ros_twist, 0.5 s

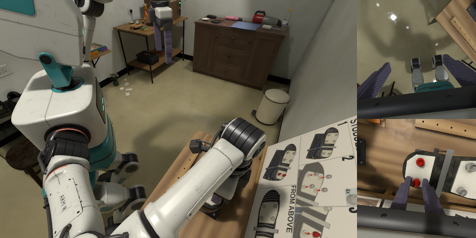R 425 -442 171, 0 0 -100, 77 64 0, 28. L 433 80 387, 0 0 -100, 0 -100 0, 128. Base. Camera 251 -575 660, 25 67 -70, 93 -36 0

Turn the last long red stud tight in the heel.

right_twist: {linear: {x: 0.000, y: -0.001, z: 0.000}, angular: {x: 0.00, y: 0.00, z: 2.09}}
right_gripper: {position: 0.028}
left_twist: {linear: {x: 0.000, y: 0.000, z: 0.000}, angular: {x: 0.00, y: 0.00, z: 0.00}}
left_gripper: {position: 0.128}
cmd_vel: {linear: {x: 0.000, y: 0.000}, angular: {z: 0.000}}
